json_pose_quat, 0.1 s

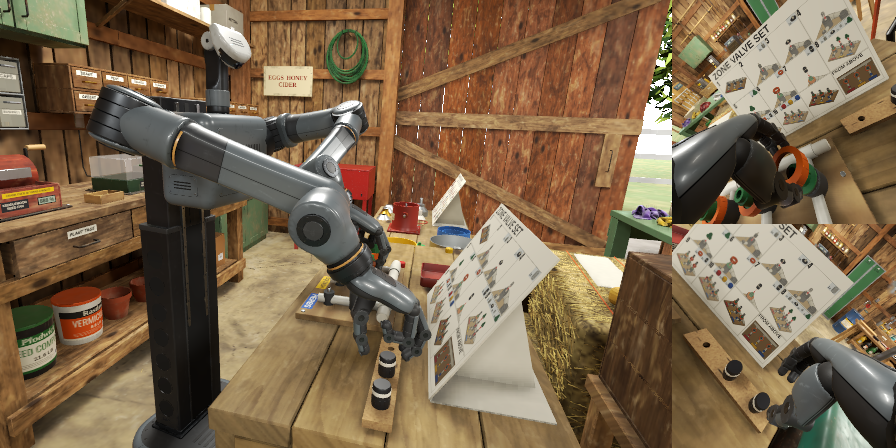R 668 -404 115, 0 0 -100, 91 40 0, 45, tips 16 16 124, 26 77 125, 6 77 125, -13 40 67. L 534 -114 131, 0 1 -100, -93 -36 0, 51, tips 17 -12 124, 27 -80 125, 6 -80 125, -14 -42 56. Base. Camera 784 -914 431, -36 90 -25, 92 38 4
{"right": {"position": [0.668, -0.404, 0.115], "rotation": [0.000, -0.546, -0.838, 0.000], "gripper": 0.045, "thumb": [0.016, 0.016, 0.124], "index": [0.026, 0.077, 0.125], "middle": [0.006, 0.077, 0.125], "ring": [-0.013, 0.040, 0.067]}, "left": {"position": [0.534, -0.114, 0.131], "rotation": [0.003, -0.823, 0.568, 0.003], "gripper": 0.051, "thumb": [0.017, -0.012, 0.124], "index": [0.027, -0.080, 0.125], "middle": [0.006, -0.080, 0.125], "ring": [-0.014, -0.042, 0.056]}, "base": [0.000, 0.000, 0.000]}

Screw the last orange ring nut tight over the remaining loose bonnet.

{"right": {"middle": [0.006, 0.077, 0.124], "ring": [-0.013, 0.041, 0.066]}, "left": {"position": [0.532, -0.112, 0.128], "rotation": [0.007, -0.826, 0.564, 0.002], "gripper": 0.036, "thumb": [0.018, -0.028, 0.122], "index": [0.026, -0.073, 0.124], "middle": [0.006, -0.071, 0.123], "ring": [-0.013, -0.042, 0.056]}}
